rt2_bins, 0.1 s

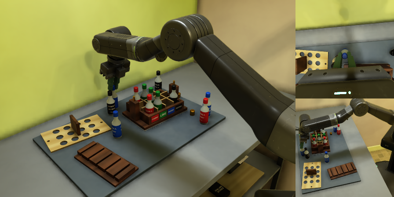R 631 -579 114, 20 -19 -96, -67 -74 0, 16. Base. Camera 396 431 621, 8 -87 -48, -100 -8 -2

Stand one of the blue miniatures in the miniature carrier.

0 128 128 132 128 128 128 234 128 128 128
